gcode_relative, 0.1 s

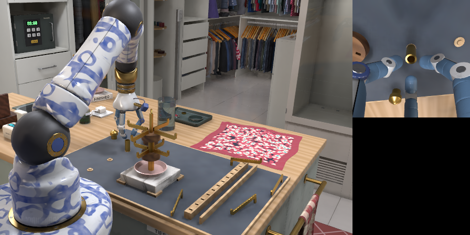R 542 193 82, 1 1 -100, -78 62 0, 27, tips 0 -22 147, 18 11 147, -19 10 147. Base. Camera -376 -604 572, 79 51 -34, 55 -83 3

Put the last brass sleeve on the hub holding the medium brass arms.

G91 G1 X0.4 Y-0.8 Z-6.4 A0.0 B0.0 C0.0 S26.8
